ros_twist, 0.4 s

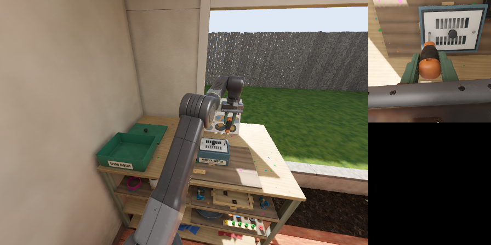R 445 -582 1148, 0 0 -100, 52 85 0, 31. Camera -87 -42 1576, 77 -36 -52, -43 -90 0

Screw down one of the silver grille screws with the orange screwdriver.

twist: {linear: {x: -0.001, y: -0.004, z: 0.001}, angular: {x: 0.00, y: 0.00, z: 2.13}}
gripper: {position: 0.021}
